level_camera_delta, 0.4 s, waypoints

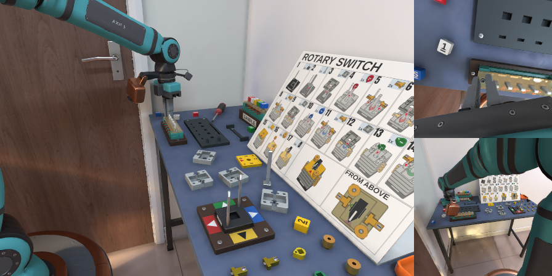R -143 288 872, 0 100 0, 64 0 -77, 11. Camera 1119, 0 40 91, 100 0 0

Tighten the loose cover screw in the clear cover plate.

R500501500500499500489
